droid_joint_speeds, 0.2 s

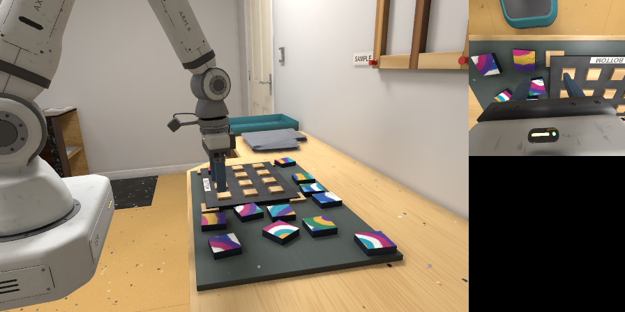R joints -18 22 133 0 24 17, 418 115 894, 1 0 -100, -1 100 0, 66. Torso joints 509. Base. Camera 311 -566 1156, 20 94 -28, 97 -23 -6

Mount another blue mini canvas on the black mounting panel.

[0.66, -0.06, 0.28, -0.01, -0.22, -0.72, 0.40, 0.000, 0.000, 0.000, 0.00]
